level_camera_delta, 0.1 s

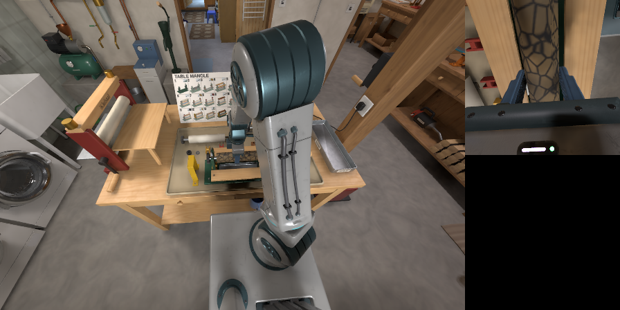R 19 597 426, 0 100 0, 7 0 -100, 47. Base. Camera 741, 0 81 59, 100 0 0

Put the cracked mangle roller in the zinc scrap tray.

R500476500500500500490 B500500500
